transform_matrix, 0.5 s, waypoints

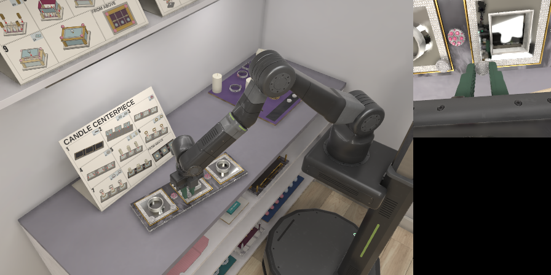R 426 484 57, 0 0 -100, -24 -97 0, 20. Base. Camera -157 1075 1107, 47 -56 -68, -77 -64 -1
matrix: 0.971 -0.240 -0.004 0.426 -0.240 -0.971 -0.003 0.484 -0.003 0.004 -1.000 0.057; gripper: 0.020
base: 0.000 0.000 0.000

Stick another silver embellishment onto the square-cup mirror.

matrix: 0.971 -0.240 -0.003 0.426 -0.240 -0.971 -0.001 0.485 -0.003 0.002 -1.000 0.038; gripper: 0.010
